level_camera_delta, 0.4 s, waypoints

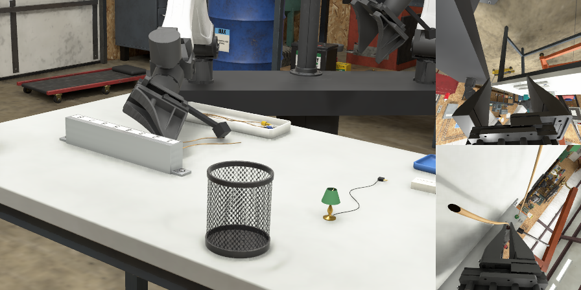R -70 361 1163, -13 32 -94, 46 -82 -34, 8. L 359 279 1645, -61 78 -11, 33 13 -93, 75. Camera 389, 1 30 96, 100 -3 0

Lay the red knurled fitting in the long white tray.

R500500500533501544496 L500500500
